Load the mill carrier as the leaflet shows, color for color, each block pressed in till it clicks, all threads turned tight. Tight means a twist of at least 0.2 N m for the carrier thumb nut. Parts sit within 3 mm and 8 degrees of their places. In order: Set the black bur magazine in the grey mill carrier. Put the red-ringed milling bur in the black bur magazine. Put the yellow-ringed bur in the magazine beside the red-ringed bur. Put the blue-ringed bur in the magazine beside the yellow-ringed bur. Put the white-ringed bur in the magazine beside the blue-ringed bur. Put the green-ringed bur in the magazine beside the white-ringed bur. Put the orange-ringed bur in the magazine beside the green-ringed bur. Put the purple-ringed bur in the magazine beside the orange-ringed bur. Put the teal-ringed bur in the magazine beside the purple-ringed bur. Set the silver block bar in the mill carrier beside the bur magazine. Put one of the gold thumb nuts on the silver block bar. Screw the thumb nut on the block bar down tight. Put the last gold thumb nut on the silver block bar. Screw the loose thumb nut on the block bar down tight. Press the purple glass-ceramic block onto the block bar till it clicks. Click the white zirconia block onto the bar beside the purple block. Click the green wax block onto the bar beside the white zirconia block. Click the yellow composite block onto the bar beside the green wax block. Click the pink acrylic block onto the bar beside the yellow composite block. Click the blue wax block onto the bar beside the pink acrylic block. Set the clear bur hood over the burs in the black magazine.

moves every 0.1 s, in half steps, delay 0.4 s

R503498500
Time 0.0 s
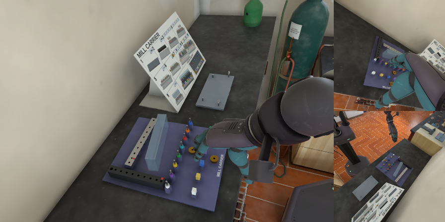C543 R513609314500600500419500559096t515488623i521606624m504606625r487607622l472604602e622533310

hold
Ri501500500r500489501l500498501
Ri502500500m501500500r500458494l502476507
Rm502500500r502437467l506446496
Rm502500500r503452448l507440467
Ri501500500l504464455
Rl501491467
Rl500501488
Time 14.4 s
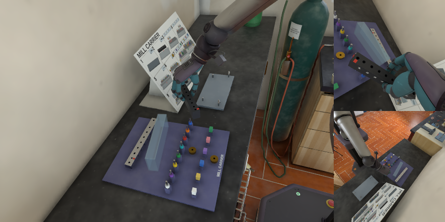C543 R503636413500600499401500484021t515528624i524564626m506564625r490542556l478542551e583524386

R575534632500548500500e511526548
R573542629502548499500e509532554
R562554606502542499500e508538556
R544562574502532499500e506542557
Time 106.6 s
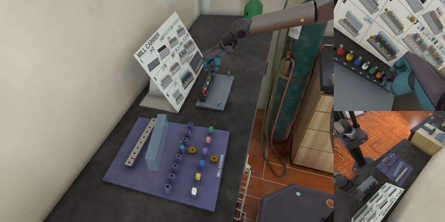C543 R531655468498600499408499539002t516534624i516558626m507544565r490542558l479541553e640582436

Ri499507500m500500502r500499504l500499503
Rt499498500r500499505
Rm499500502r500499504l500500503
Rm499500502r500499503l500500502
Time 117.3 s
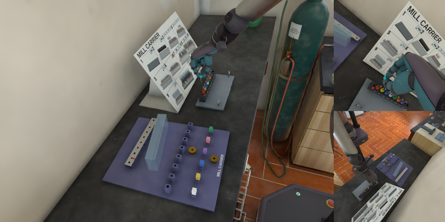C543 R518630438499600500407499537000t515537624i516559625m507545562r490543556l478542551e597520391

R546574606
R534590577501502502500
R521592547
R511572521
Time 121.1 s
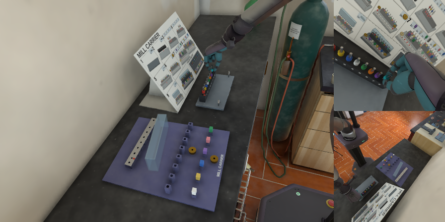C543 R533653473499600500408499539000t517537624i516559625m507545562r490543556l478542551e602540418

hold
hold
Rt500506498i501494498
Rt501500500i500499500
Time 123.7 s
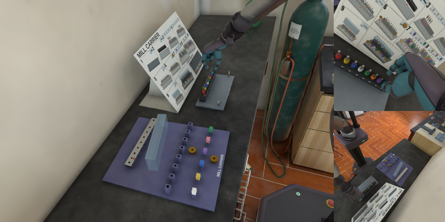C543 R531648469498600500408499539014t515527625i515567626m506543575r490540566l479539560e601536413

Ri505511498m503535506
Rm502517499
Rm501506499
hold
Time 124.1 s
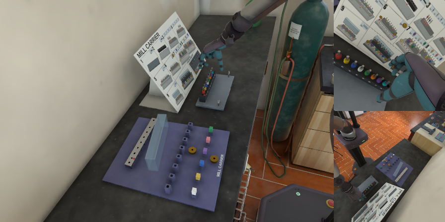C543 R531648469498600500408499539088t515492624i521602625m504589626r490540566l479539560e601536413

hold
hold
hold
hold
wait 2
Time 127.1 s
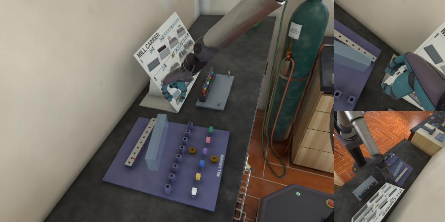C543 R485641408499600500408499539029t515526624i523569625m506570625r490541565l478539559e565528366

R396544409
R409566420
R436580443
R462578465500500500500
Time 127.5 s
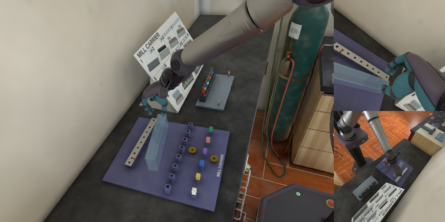C543 R466641392500600500408500538031t515524625i523570626m506570626r490540566l478539559e554538348

R486556485
hold
R502512499
hold
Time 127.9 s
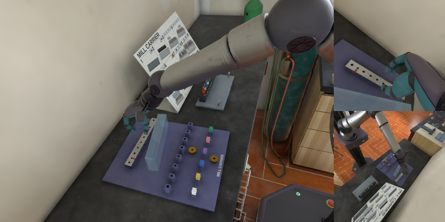C543 R453651381500600500407500538031t515524625i523570626m506570626r490540566l478539559e546552340

hold
hold
hold
hold
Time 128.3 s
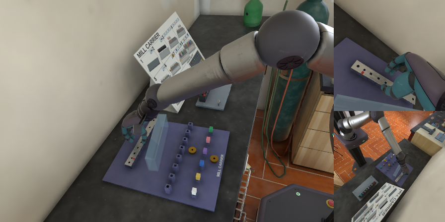C543 R451656379500600500408500538031t515524625i523570626m506570626r490540566l478539559e544555340

R504498503
R504498504
hold
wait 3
R503508501
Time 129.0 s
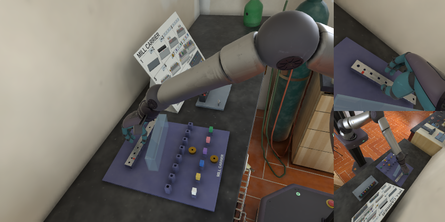C543 R452656379500600500408500538031t515524625i523570626m506570626r490540566l478539559e544554341

R503520501503500501500
R503532501
R502538499
R502534499
R503528501
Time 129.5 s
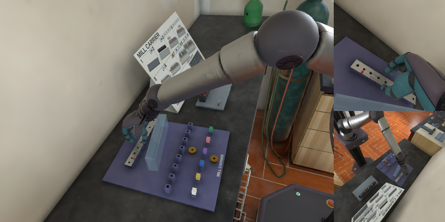C543 R452657380500600500408500538031t515524625i523570626m506570626r490540566l478539559e544555341

R503518501
hold
hold
hold
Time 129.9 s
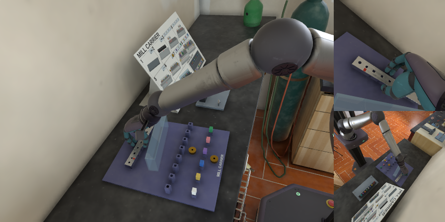C543 R452663380500600501408500538031t515524625i523570626m506570626r490540566l478539559e543558341

hold
Rt500506500i500493500m500494500
hold
Rt500506500i500493500m500494500
Rt500501499i500497499m500499499
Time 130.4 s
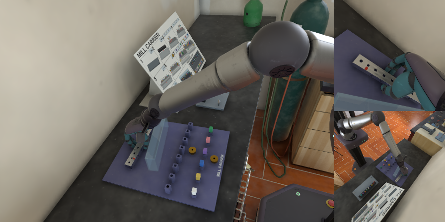C543 R452664380500600501408499538031t515524625i523570626m506570626r490540566l478539559e542559341

Rt501514496i499491497m500493497r500500499l500500499
Rt502527490i498485494m499488494r500500497l501500497
Rt504536485i497481493m499484493
Rr500500497l501501497
R503494501r500500497
R503492501r500500497l500500498
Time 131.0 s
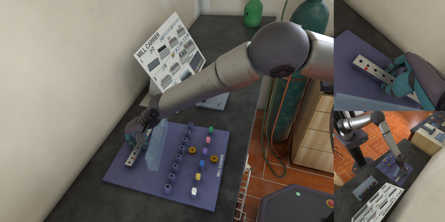C543 R451665380500600501408499538021t515528624i524564626m506564625r490540565l478539559e542559341

R503482501r500500497l500500498
R503464501
R504438503t504534486r500501497l500501498
R505406502e525456479
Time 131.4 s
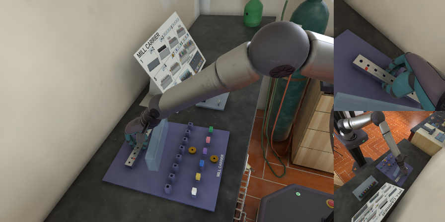C543 R452665380500600501408499538020t515529624i523564626m506564625r490540561l479540555e542559341

R515380504
R527360509502500499500r499501499l500501498
R549362518
R575380530504500498500
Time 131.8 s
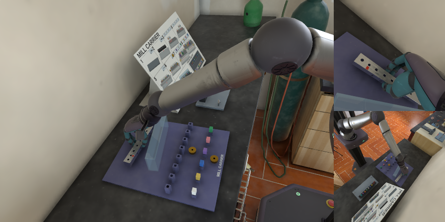C543 R452659380500600501408499538020t515529624i523564626m506564625r490541558l479541553e544555340

R602414543r500501499
R623454553504500498500
R634486563
R637506573503500496500
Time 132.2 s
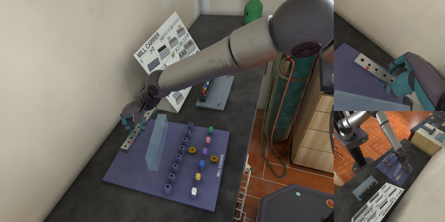C543 R456640381500600502407499538020t515529624i523564626m506564625r490542557l478542551e553542338

R633514579
R631518584503500496500
R628518590504500498500
R625518594504500498500
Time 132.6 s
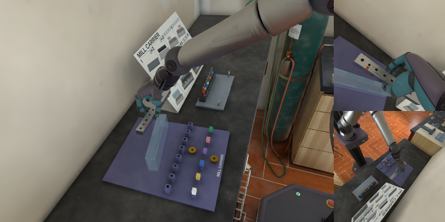C543 R473632389500600503408499538020t515529624i523564626m506564625r490543556l478542551e564528346

R623518598504500498500
R621520598
R620520601504500498500
R619520604
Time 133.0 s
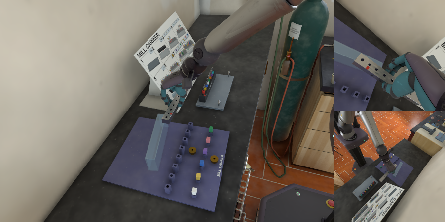C543 R493636402501600504408500538020t515529624i523564626m506564625r490543556l478542550e574521362

R619518604
R619520604502502499500
R615526601504502498500
R612536598
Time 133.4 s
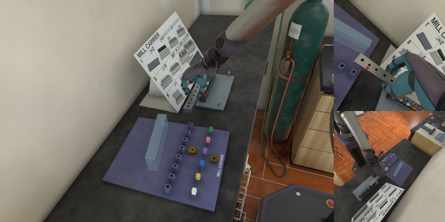C543 R511639417502600506408500538020t515529624i523564626m506564625r490543556l478542550e588519382

R594548581
R568558555
R538552532503500501500
R518534513
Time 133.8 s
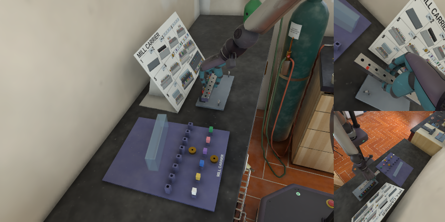C543 R529643433503600507408500539020t515529624i523564626m506564625r490543556l478542550e603522398

hold
hold
hold
hold
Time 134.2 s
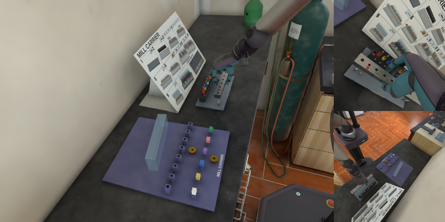C543 R539651442503600508408500539020t515529624i523564626m506564625r490543556l478542550e611529409

hold
R501498497
hold
R500498496
hold
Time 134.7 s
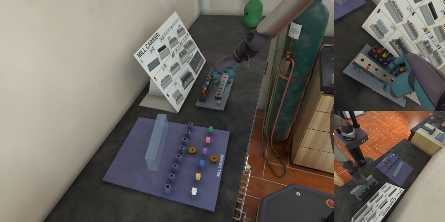C543 R539653443503600509408500539020t515529624i523564626m506564625r490543556l478542550e612529410

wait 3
R502500499
R502504499
R504510498498498501500
R502510499
R504510498
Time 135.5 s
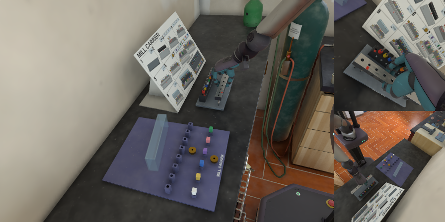C543 R539653442503600509408500539020t515529624i523564626m506564625r490543556l478542550e612530410

R502508499
R502508499
R502506499
R502506499
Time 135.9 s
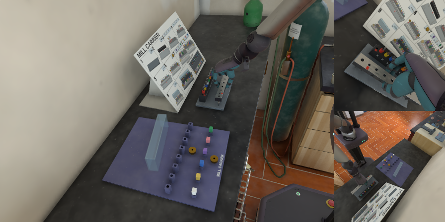C543 R539655443503600508408500538020t515529624i523564626m506564625r490543556l478542550e612531412

R502504499
hold
hold
hold
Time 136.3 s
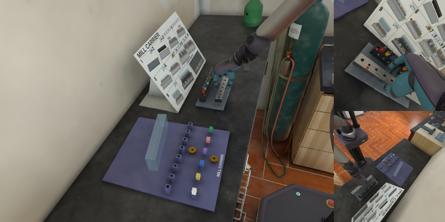C543 R539656443503600508408500538020t515529624i523564626m506564625r490543556l478542550e613533413

hold
R501500497
R501504497
R501508497502500499500
R501510497
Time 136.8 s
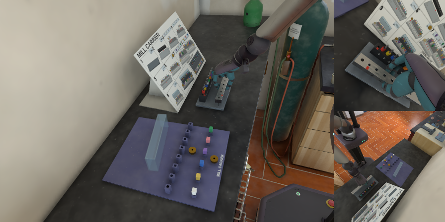C543 R540657443503600508408500538020t515529624i523564626m506564625r490543556l478542550e613533414

R501508497
R502508499
R502506499e506512513
R502504499e508512512
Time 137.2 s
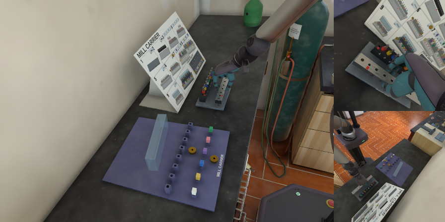C543 R539658443503600508408500538020t515529624i523564626m506564625r490543556l478542550e612534414

R502504499e504510509
R501502497e503506505
R501502497e499504503
Re498502501
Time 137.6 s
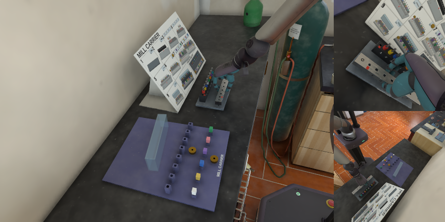C543 R539660443503600508408500538020t515529624i523564626m506564625r490543556l478542550e613535416

hold
hold
Rt503533486
hold
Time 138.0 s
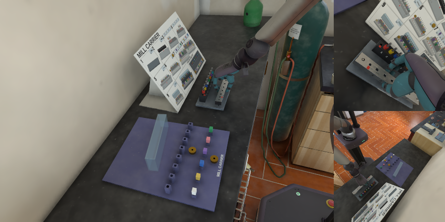C543 R539660443503600508408500538020t515529624i523564626m506564625r490543556l478542550e613536417

hold
R502500499503500501500
R502502499
R502506499504500500500
R501510497
R501510497
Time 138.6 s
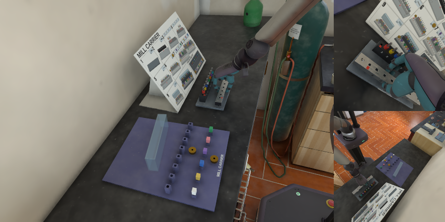C543 R539661442503600508408500538020t515529624i523564626m506564625r490543556l478542550e613536417

R501510497
R502506499
R502504499
hold
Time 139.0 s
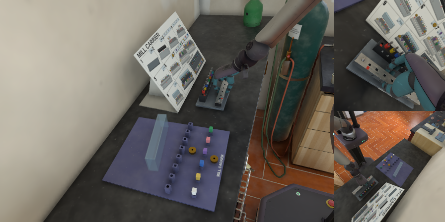C543 R539662443503599510408499538020t515529624i523564626m506564625r490543556l478542550e613538418

hold
hold
R501502497500500500500t501519494i499489497m500491496
Rt500502500i500499500m500499500
